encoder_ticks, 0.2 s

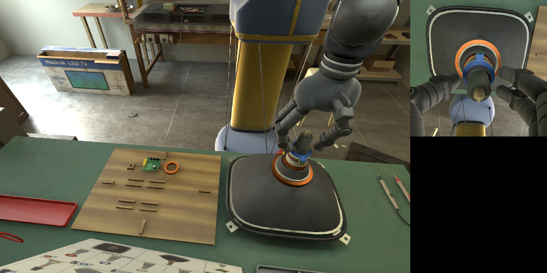R joints 110 17 -115 88 -72 20 -110, 842 -29 267, 0 -1 -100, 0 -100 1, 51, tips 0 -38 177, 15 36 178, -15 36 178. Torso joints 718. Base. Camera 1207 -216 625, -71 -9 -70, -11 99 -1
3303,2237,735,3044,1230,2274,797,51,0,-38,177,15,36,178,-15,36,178,718,0,0,2048

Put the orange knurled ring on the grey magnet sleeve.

3346,2244,709,3094,1256,2298,833,52,0,-38,177,15,37,178,-15,37,178,718,0,0,2048
